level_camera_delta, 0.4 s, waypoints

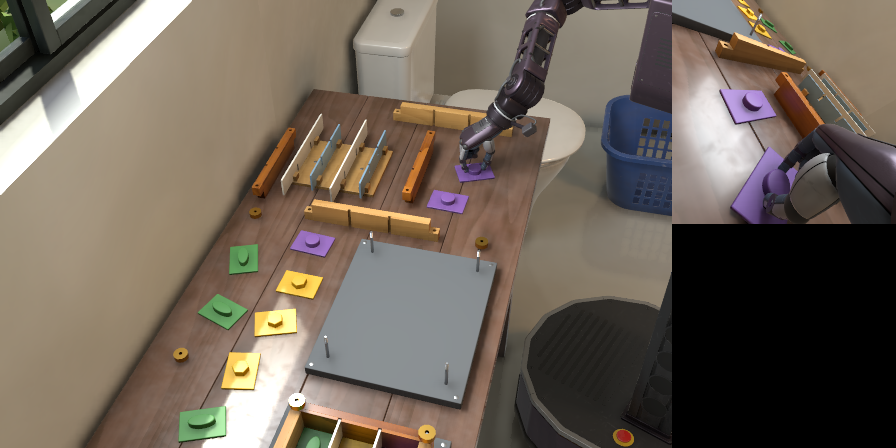R 228 1057 1331, 0 100 -1, -99 0 -10, 14, tips 12 20 104, 13 57 105, 5 37 58, -8 33 52, -18 33 47. Base. Camera 1076, -5 67 74, 100 7 0

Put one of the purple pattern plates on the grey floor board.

R500483500500500500486t501511498i501490497m500500497r500500497l500501498
